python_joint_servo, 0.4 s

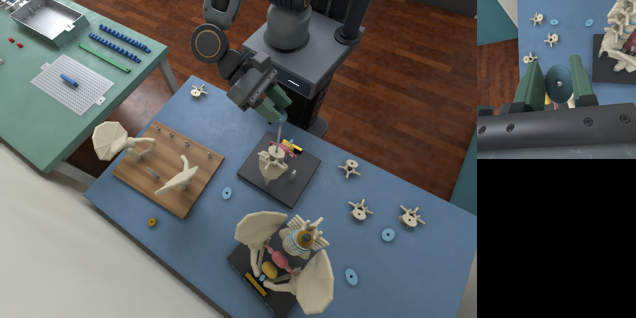R joints -9 14 118 68 68 53, 426 222 431, -8 86 -50, 100 10 1, 31. Torso joints 582. Base. Camera 696 382 868, -26 -31 -91, -65 76 -7
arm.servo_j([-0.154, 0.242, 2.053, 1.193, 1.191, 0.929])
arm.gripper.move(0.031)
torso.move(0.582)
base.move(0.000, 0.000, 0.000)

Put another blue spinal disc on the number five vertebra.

arm.servo_j([-0.191, 0.271, 2.061, 1.232, 1.152, 0.901])
arm.gripper.move(0.000)
